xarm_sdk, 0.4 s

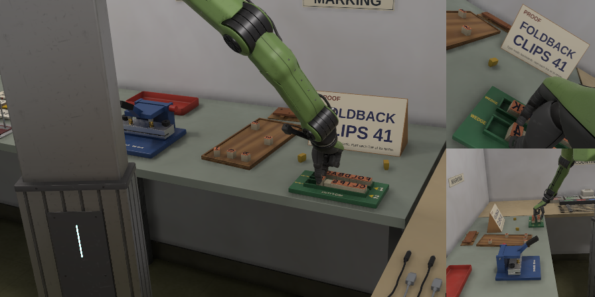R 68 -586 49, 4 9 -99, 91 -42 0, 8, tips 15 30 124, 16 62 125, 7 45 63, -10 42 56. Base. Camera -1450 -482 813, 91 9 -41, 7 -100 -6
arm.set_servo_cartesian([68.2, -585.8, 49.3, 180.0, -5.8, 65.3])
arm.set_gripper_position(75)
arm.move_thumb(15.2, 29.9, 124.0)
arm.move_index(15.6, 62.1, 125.0)
arm.move_middle(6.6, 44.6, 63.1)
arm.move_ring(-10.0, 42.3, 55.8)
base.move(0.0, 0.0, 0.0)

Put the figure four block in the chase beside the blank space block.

arm.set_servo_cartesian([66.7, -588.0, 45.0, 179.6, -5.3, 65.1])
arm.set_gripper_position(0)
arm.move_thumb(16.0, 40.3, 121.3)
arm.move_index(17.3, 52.7, 122.4)
arm.move_ring(-9.9, 42.4, 55.8)
